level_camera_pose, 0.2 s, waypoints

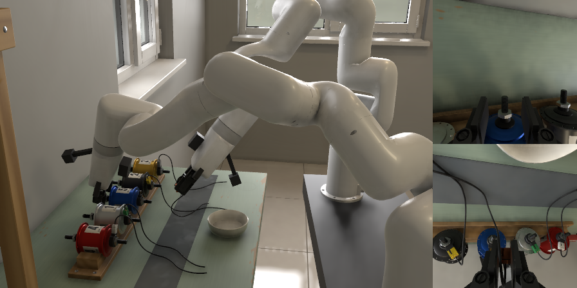R -75 501 1066, -62 77 -12, 6 -11 -99, 13. L -285 532 1088, -25 92 31, 15 -28 95, 41. Camera 611, 0 35 94, 100 0 0
R481625516438577488506489401013 L429633522475592531515472595041

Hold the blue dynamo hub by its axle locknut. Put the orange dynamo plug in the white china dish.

R494629512445582486517495402000 L429624518481594527514475596041
